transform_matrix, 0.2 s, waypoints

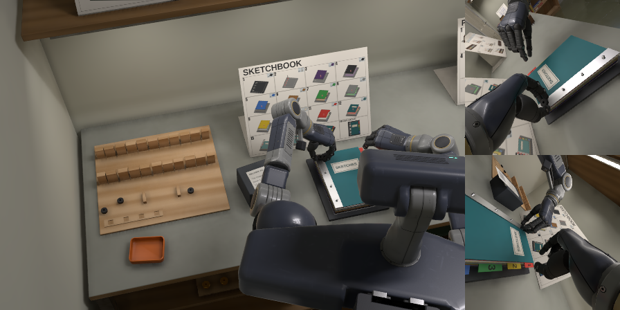R 659 27 97, 38 41 -83, 4 89 45, 9, tips 15 30 124, 15 64 126, 6 44 74, -10 40 66, -21 39 60. L 627 178 60, 0 0 -100, -32 95 0, 12, tips 16 -33 124, 24 -61 125, 7 -61 125, -10 -43 56, -22 -42 51. Base. Camera -494 141 1422, 61 18 -77, 23 -97 -4
right matrix: -0.924 0.038 0.382 0.659 0.205 0.890 0.408 0.027 -0.324 0.455 -0.830 0.097; gripper: 0.009; thumb: 0.015 0.030 0.124; index: 0.015 0.064 0.126; middle: 0.006 0.044 0.074; ring: -0.010 0.040 0.066; little: -0.021 0.039 0.060
left matrix: -0.948 -0.318 0.002 0.627 -0.318 0.948 0.004 0.178 -0.004 0.003 -1.000 0.060; gripper: 0.012; thumb: 0.016 -0.033 0.124; index: 0.024 -0.061 0.125; middle: 0.007 -0.061 0.125; ring: -0.010 -0.043 0.056; little: -0.022 -0.042 0.051
base: 0.000 0.000 0.000

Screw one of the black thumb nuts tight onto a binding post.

right matrix: -0.924 0.038 0.381 0.659 0.205 0.890 0.408 0.027 -0.324 0.455 -0.830 0.097; index: 0.016 0.064 0.126
left matrix: -0.946 -0.323 0.000 0.627 -0.323 0.946 0.004 0.178 -0.002 0.003 -1.000 0.061; gripper: 0.000; thumb: 0.014 -0.039 0.123; index: 0.023 -0.058 0.124; middle: 0.007 -0.057 0.123; little: -0.022 -0.042 0.050
